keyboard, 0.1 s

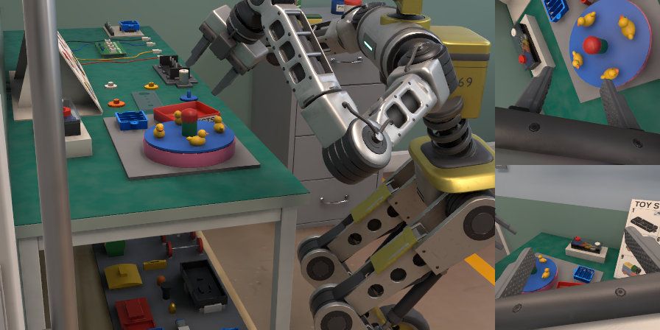R -46 214 1575, -73 7 -68, -67 -22 71, 110. L -65 337 1242, -52 76 40, 69 64 -32, 60. Base. Camera 514, 1 38 92, 100 -3 0

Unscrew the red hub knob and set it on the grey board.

L> a2 f4 w5 k5 e6
